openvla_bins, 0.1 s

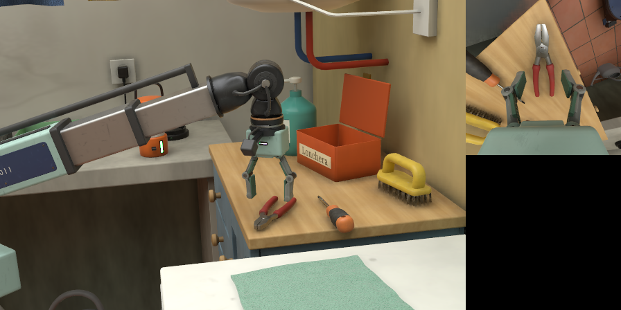R 73 76 1311, 5 96 27, -92 -6 38, 65. Base. Camera 483, -5 -96 -28

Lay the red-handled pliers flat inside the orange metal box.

129 134 130 128 128 128 167 128 128 128
